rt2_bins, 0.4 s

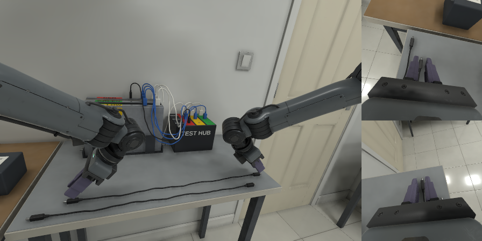R 294 -319 46, 1 -69 -73, -100 -1 0, 20. L 286 289 46, -1 68 -73, 100 1 -1, 20. Base. Camera -144 156 405, 89 -30 -35, -29 -95 10

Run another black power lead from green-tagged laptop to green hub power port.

0 128 129 120 124 128 125 202 127 128 119 131 127 128 202 128 128 128
